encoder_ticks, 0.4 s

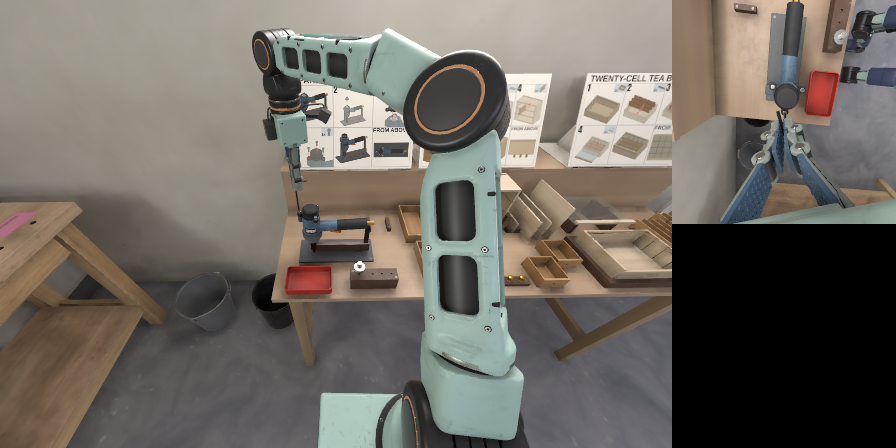R joints 4 39 56 68 -31 88 -67, 527 247 1112, 0 -1 -100, -92 -39 1, 3. Torso joints 333. Base. Camera 2 136 1473, 72 1 -70, 2 -100 0
2096,2488,2683,2825,1690,3054,1285,3,333,0,0,2048

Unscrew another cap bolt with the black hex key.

2045,2439,2560,2838,1777,3021,1870,0,333,0,0,2048
